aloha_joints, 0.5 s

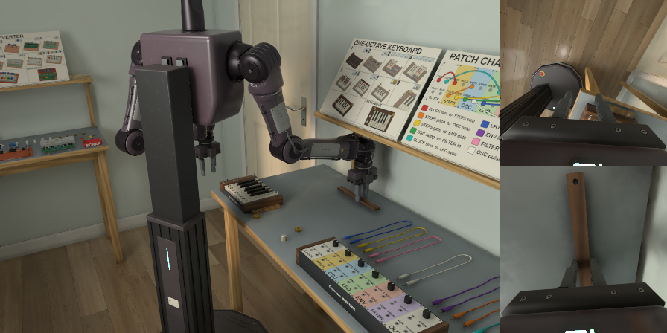R joints 14 6 24 66 5 -81 -89, 484 -413 22, 0 0 -100, 86 -51 0, 23. L joints -24 6 -13 115 30 -90 59, 314 202 78, 0 0 -100, 96 -26 0, 43. Torso joints 890. Base. Camera -1081 -955 804, 77 52 -37, 55 -84 -4
[-0.427, 0.107, -0.231, 2.002, 0.532, -1.563, 1.025, 0.39, 0.250, 0.096, 0.411, 1.150, 0.092, -1.410, -1.551, 0.21, 0.890, 0.000, 0.000, 0.000]

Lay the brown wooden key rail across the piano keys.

[-0.428, 0.107, -0.230, 2.002, 0.532, -1.562, 1.025, 0.39, 0.062, 0.005, 0.296, 1.461, 0.274, -1.513, -1.328, 0.00, 0.890, 0.000, 0.000, 0.000]
